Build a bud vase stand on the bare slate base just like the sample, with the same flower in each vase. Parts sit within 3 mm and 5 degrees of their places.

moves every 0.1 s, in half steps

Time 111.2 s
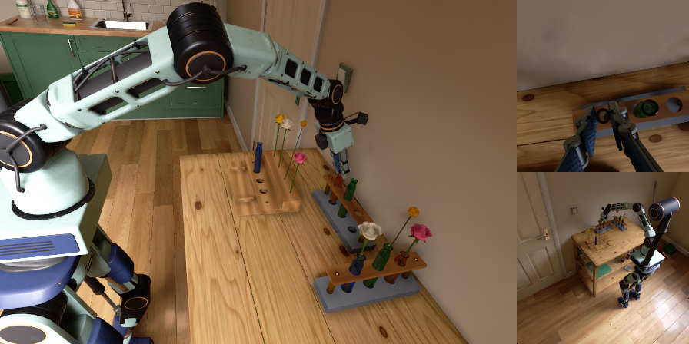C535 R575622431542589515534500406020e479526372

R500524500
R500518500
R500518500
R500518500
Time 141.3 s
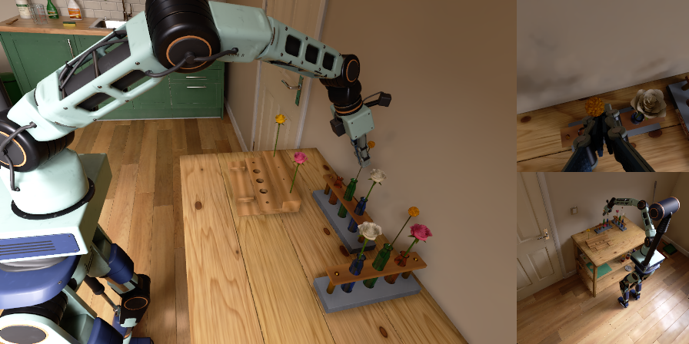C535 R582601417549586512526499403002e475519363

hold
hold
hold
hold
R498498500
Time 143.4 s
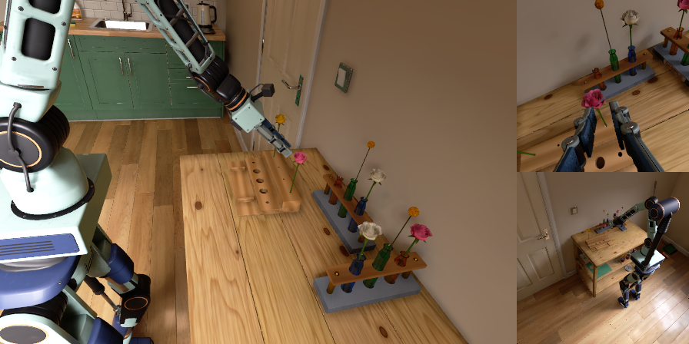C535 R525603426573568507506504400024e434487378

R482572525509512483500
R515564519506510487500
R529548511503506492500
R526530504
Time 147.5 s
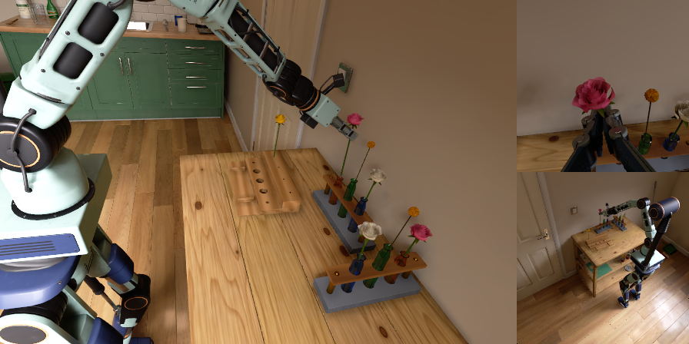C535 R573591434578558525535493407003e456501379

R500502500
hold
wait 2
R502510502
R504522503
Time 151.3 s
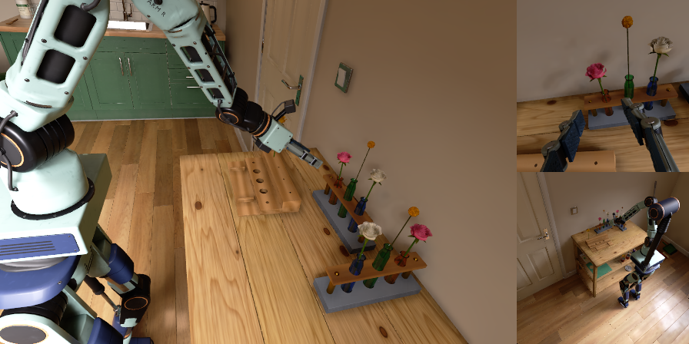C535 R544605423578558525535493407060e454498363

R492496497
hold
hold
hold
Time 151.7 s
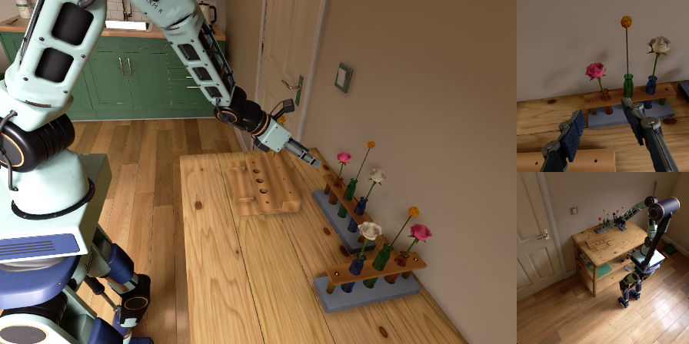C535 R544605423578558525535493407060e452497363

hold
hold
hold
hold
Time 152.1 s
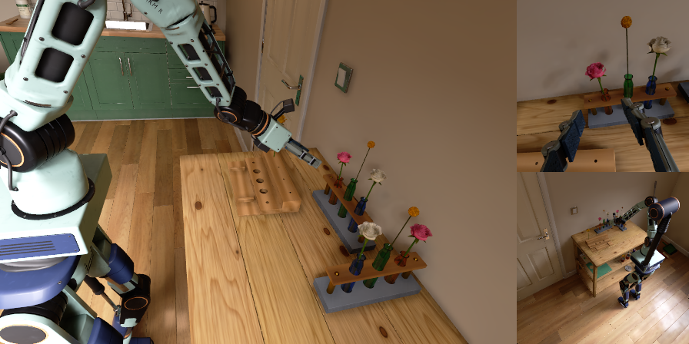C535 R544605423578558525535493407060e452497363

done
